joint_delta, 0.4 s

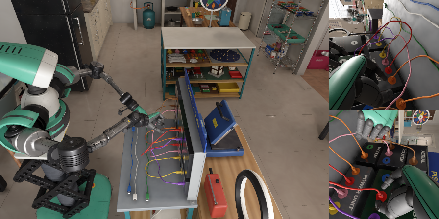R joints 110 35 -111 99 50 -30 -3, 622 -21 1011, 74 -13 -66, 17 99 -1, 16, tips 15 26 124, 16 69 125, 7 44 71, -10 41 62, -22 40 56. L joints 70 60 -83 113 39 -27 -24, 559 128 910, 76 9 -64, -12 99 0, 12, tips 15 -28 125, 15 -66 125, 6 -43 74, -10 -40 66, -21 -39 60. Torso joints 261. Base. Camera 566 -889 1840, 5 78 -62, 100 -6 2

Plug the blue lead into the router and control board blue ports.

R442563544663304252732484t501516497i502484496m500500500r500500502l501499501 L400496591618275269751499t500500500i500500500m500500500r500500499l500500500 B500500500
